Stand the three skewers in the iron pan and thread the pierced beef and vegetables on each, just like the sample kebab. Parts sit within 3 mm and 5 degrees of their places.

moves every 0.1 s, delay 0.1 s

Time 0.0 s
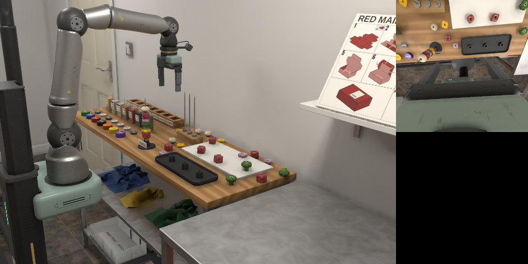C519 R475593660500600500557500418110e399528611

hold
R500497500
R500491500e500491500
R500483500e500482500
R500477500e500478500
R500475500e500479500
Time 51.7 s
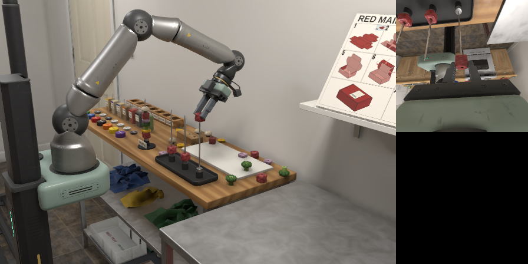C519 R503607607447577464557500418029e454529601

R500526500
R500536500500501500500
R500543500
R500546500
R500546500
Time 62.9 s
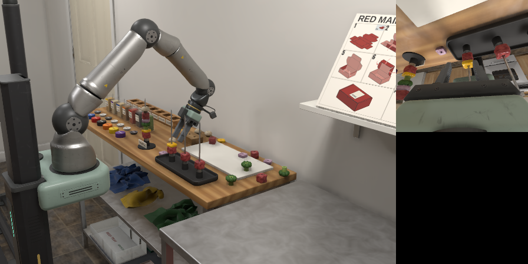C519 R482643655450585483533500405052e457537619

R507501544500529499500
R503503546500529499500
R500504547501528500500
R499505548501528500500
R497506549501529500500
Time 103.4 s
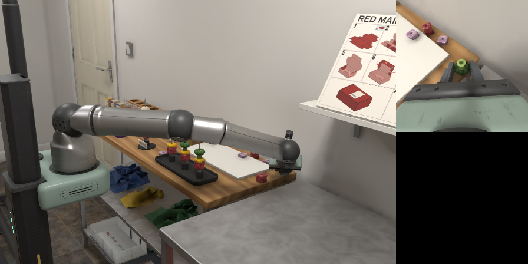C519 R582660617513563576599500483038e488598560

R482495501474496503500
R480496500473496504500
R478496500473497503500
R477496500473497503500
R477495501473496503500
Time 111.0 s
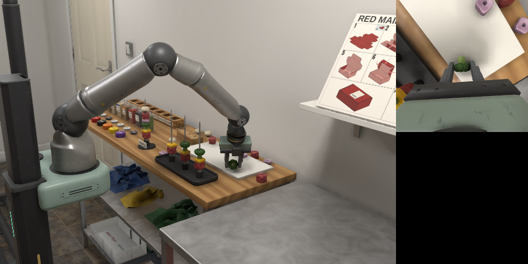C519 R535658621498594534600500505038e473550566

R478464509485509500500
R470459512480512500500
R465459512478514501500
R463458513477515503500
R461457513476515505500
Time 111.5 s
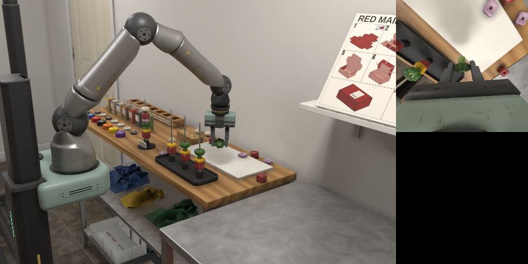C519 R521638627500600502599500485038e458530586

R461457513476515506500
R460457513477515507500
R460458515477515509500
R459460515477515510500
R457465517478515511500
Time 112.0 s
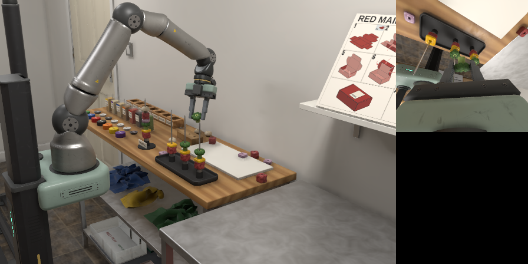C519 R499615635482591463590500457038e445524604

R456470517480515512500
R461480517483513512500e509511518
R467490516486510511500
R477498511491507508500
R486501507495505505500
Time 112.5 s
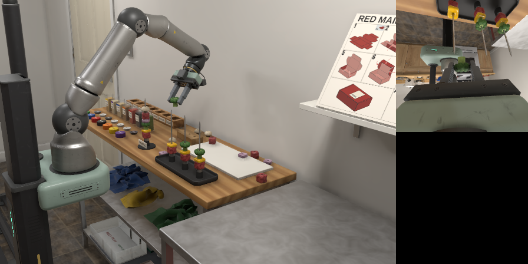C519 R479603644456570444578500438038e447528615

R493501503
R498501502499501501500
hold
hold
R500505499
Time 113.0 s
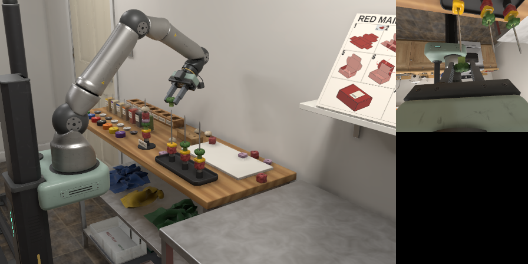C519 R476604646452567444576500435038e448529617

R500509499
R500511499
R500512500
R500515500
R500520500
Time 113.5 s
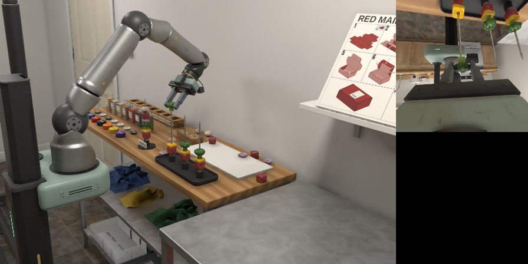C519 R476609645451567444576500435038e450530617

R500528500
R500533501
R500535501
R500535500
R500534500
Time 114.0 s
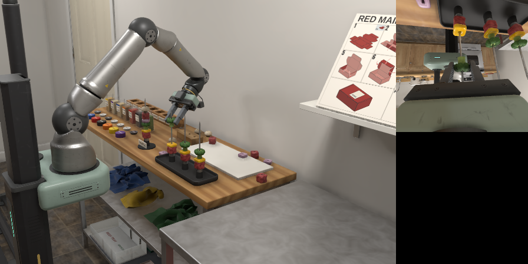C519 R476626645451567444576500435038e455536621

R500531500
R500525500
R500520500
R500513500
R500507500
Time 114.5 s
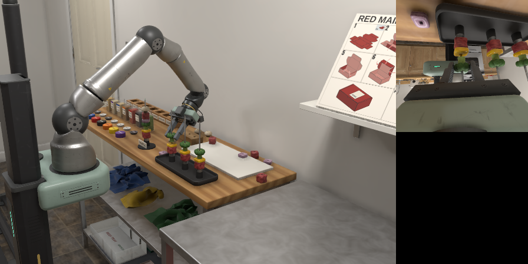C519 R476640645451567443576500435038e460543624

hold
hold
R500500500
hold
R500500500500500500513
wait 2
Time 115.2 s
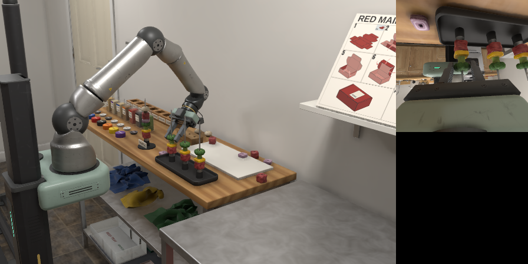C519 R476641645452567444576500435052e461544625

hold
R501500501
R504500504503500498500
R509500509506501495500
R518501514511502491500
R529503518515503487500
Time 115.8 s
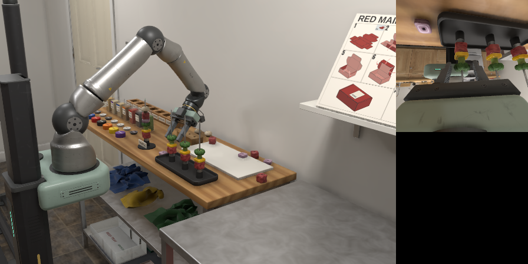C519 R478641647454571447576500435051e460543624

R539504516518503484500e499490483
R546505512520503482500e499489479
R549506506520503481500e499488478
R550507504520502481500e499489477
R551507502520502481500
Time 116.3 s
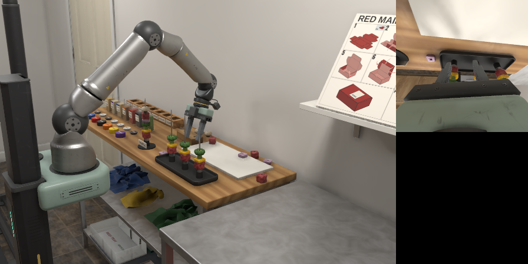C519 R499644654477595477572500430051e459538615

R551507500520503480500
R552507501520503480500
R551507501519502480500
R550508501519502480500
R548508501518502481500
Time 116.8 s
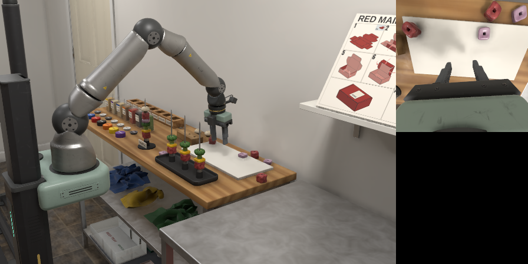C519 R528647655513598513569500427051e461536604

R542507500516502483500
R533506500513502486500
R522504500509501490500
R513503501505501494500
R506502500
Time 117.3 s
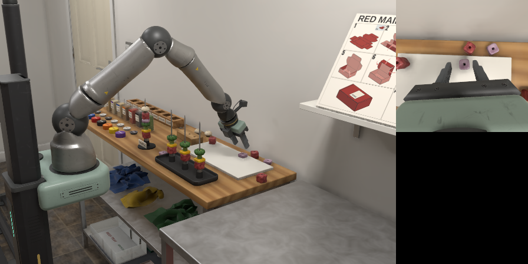C519 R548650655541584536566500425051e469542594

R502501500501500499500
hold
hold
hold
hold
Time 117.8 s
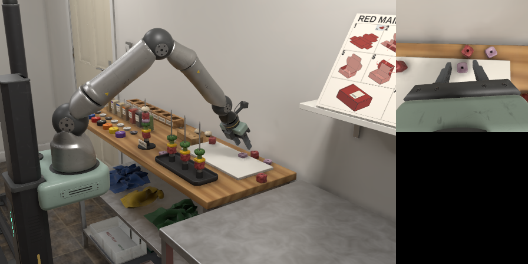C519 R550651655543582538566500425051e470543594

hold
R500508501
R500516502
R500519502
R499519500
R500514499
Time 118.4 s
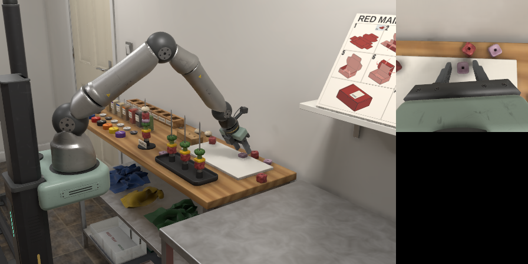C519 R550657656543582538566500425051e472546595

R500509500
R500504500
hold
hold
hold
R500500501500500500477
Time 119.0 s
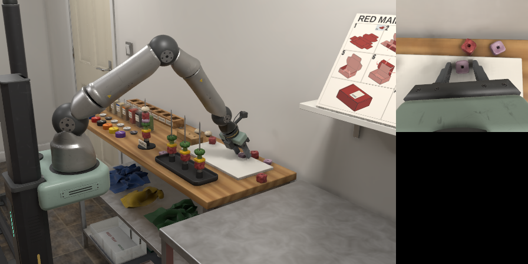C519 R550661655543582538566500425051e474548596

hold
R500500500
hold
R500496499
R499489500
R495479495500501500500
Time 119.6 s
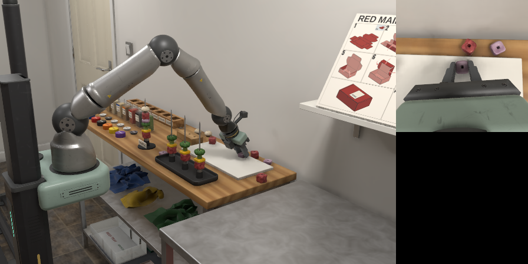C519 R550660655543582538566500425030e473548596

R487469487500502500500
R479462479500503500500
R474461473500503500500
R471461470501503500500
R471461469501504500500
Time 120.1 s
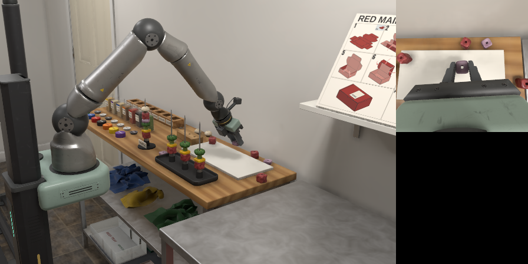C519 R541643647545582536563500422030e461533589

R471461469500503500500
R471461469500502500500
R472463468500502500500
R474465469e452481481
R476468471500501500500e452484491
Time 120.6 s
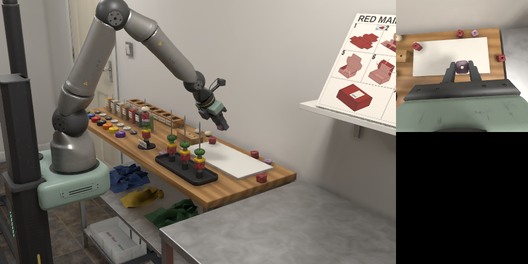C519 R525622630547581534558500419030e436517576

R478474474e456486500
R480478477500500501500e459488510
R480480477e459490525
R478485476500501501500e459492550
R478491477e468497564
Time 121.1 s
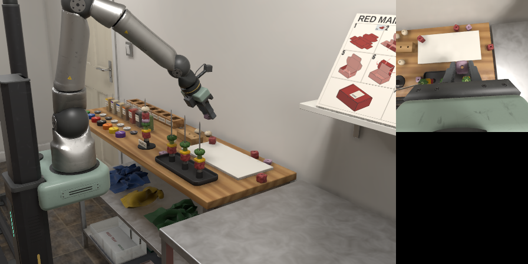C519 R512608616547582533558500418030e411510580

R485496485e481501546
R491500490
R496501495
hold
hold
